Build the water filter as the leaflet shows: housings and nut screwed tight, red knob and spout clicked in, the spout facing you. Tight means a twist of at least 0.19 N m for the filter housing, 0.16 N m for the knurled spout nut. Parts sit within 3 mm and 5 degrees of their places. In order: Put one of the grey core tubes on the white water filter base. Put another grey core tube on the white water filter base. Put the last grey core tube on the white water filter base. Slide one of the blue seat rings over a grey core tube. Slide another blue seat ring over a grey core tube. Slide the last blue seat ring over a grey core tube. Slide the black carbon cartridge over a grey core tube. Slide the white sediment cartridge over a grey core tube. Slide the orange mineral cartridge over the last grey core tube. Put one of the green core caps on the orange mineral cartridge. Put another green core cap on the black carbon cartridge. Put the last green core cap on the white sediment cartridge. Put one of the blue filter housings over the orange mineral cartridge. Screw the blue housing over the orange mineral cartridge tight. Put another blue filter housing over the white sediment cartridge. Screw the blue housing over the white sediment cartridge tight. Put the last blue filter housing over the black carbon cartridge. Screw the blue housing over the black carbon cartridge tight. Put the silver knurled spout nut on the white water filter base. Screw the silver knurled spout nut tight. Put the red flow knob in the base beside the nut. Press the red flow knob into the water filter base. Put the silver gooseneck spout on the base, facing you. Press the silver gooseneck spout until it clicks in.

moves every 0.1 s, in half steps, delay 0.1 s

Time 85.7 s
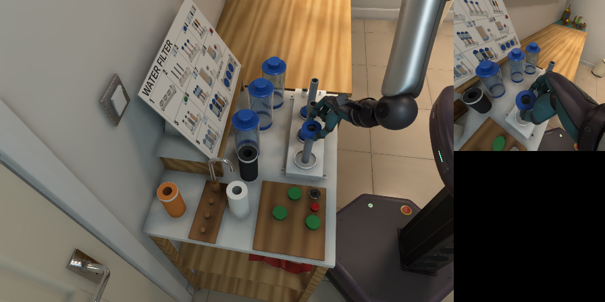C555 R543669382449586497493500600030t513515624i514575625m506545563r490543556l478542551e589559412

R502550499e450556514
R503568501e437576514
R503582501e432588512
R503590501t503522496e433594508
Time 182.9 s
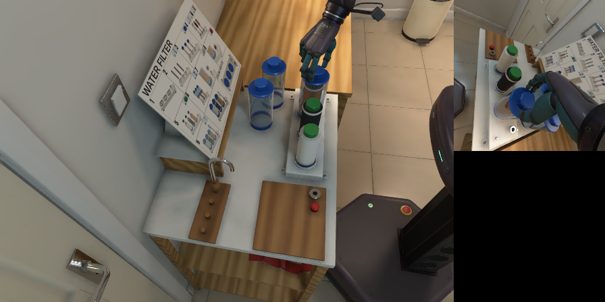C555 R551660428500600501435501424054t515512624i524581626m506581625r490540566l478539559e631553422

R500500500499366498500
R499500498499366498500t500501500i500499500m500499500
R499498498499374498500t500505500i500495500m500495500
R499498496499390498500
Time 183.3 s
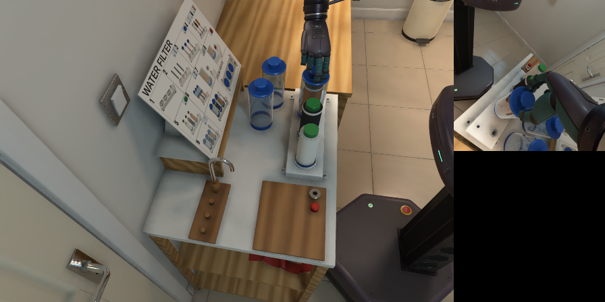C555 R551660428500600501510501400053t515513624i524581626m506581625r490540566l478539559e620564431

R499498496499414498500t499505500i500495500m500495500
R501498496500440500500t499504500i500495500m500495500
R501498496500466500500t500504500i500495500m500495500
Rt500504500i500495500m500495500
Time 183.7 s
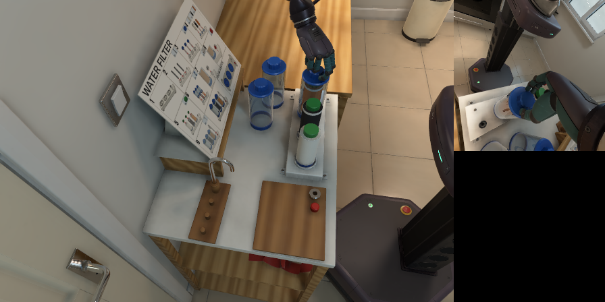C555 R551660428500600500556500417041t515518624i524574626m506574625r490540566l478539559e609569432

Rt500499500i500495500m500498500
Ri500497500m500501500
Rt500510498i500495499m500495498r500500499l501500499
Rt501521496i499492498m500491497r500500497l501500497
R500500500502508499500t501516497i499494498m500493498
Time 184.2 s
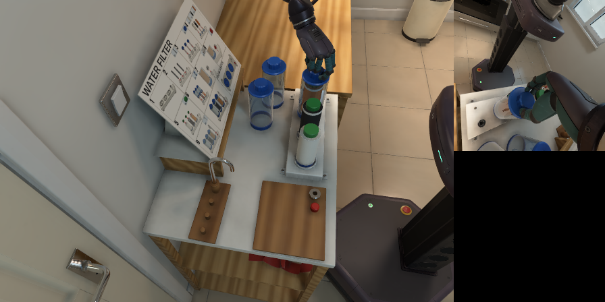C555 R551660428500600500559500419037t515519624i524571626m506571625r490540566l479539559e608569432

R502500499502520499500t501517497i499492498m500493498r500500497
R501500497500546500500t501518496i499491498m500492498r500500497l501500498
R501498497500570500500l501501498
R501498497501598502500t502519496i498491498r500500497l500501498
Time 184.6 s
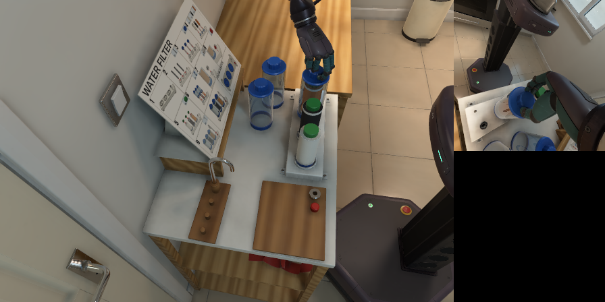C555 R551660428500600500545500411036t515520624i524571625m507571625r490540562l479539556e610569432

R501500497501618502500t502520495i498490498m499491497r500500497l500500498
R501500497501632502500t503521495m499490497l500500498
R501500497499638503500r500501497l500501498
R501498497498640501500t503523494i498489497m500490497l500501498
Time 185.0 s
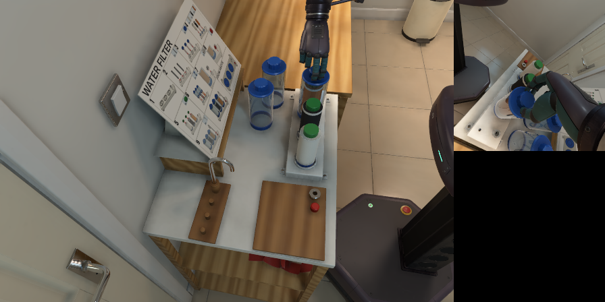C555 R551660428500600501478501402035t515520624i524570625m506571625r490540559l479540553e621563430

R501498497501640502500t503525493i498488497m500489497
R501500497500640500500r500501499l500501499
R503500497501640502500
R503500497501640502500
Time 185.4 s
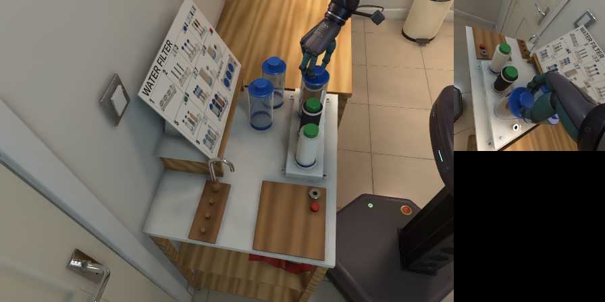C555 R551660428501600500413500450035t515520624i524570625m506570625r490541557l478542551e632552420

R503500497503640501500r499502499
R503500497502630499500
R501500496502616499500
R501500496500604500500e419462407
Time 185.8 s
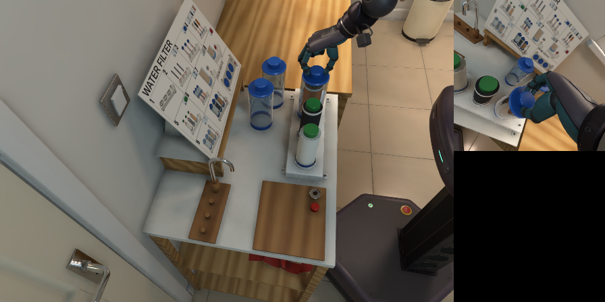C555 R551660428500600500404500528035t514521624i524571625m506571625r490543556l478542551e631541405

R499498496501604502500e423476420
R501498497500610500500
R501500497502620499500
R501500497501628497500e434514497
